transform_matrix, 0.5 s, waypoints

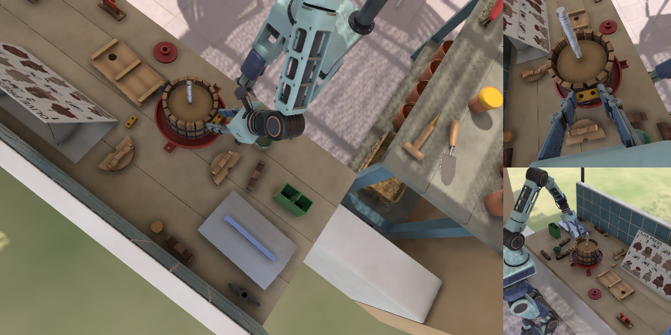R 484 39 187, 7 -59 -80, -99 -11 0, 45. Base. Camera 774 256 1019, -29 -6 -96, -67 73 16
matrix: 0.083 -0.994 0.068 0.484 -0.798 -0.107 -0.593 0.039 0.597 -0.005 -0.802 0.187; gripper: 0.045
base: 0.000 0.000 0.000

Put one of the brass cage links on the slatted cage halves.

matrix: 0.084 -0.994 0.069 0.485 -0.798 -0.108 -0.593 0.038 0.597 -0.005 -0.802 0.177; gripper: 0.034
